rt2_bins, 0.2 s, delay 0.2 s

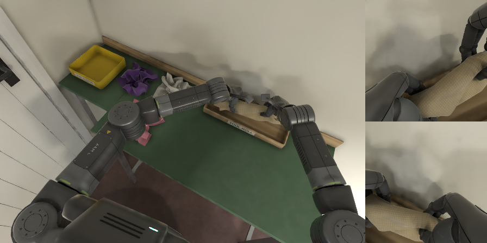R 735 -133 95, 4 29 -96, 100 1 5, 0, tips 16 43 121, 23 57 124, 6 56 123, -10 43 56, -22 42 51. L 739 -25 59, 5 -28 -96, -100 0 -5, 17, tips 15 -24 125, 23 -61 125, 7 -51 126, -10 -44 55, -22 -42 51. Base. Camera 164 -59 775, 47 23 -85, 49 -87 4

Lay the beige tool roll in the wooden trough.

0 128 128 129 128 128 128 255 128 128 128 128 128 128 128 128 128 128 128 128 128 128 128 128 128 128 128 128 128 250 128 128 128 128 128 128 128 128 128 128 128 128 128 128 128 128 128 128
